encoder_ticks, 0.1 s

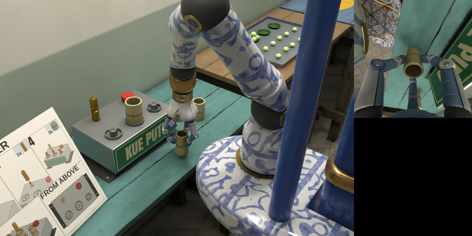R joints -67 32 -70 144 55 37 -38, 332 23 809, 0 0 -100, 98 -17 0, 34, tips 0 -24 146, 22 13 146, -22 13 146. Torso joints 466. Base. Camera -276 788 1573, 52 -63 -57, -77 -63 0
1287,2412,1257,3686,2676,2472,1614,34,0,-24,146,22,13,146,-22,13,146,466,0,0,2048

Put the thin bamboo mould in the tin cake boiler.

1179,2383,1125,3666,2571,2532,1690,19,0,-12,141,6,4,139,-6,4,139,466,0,0,2048
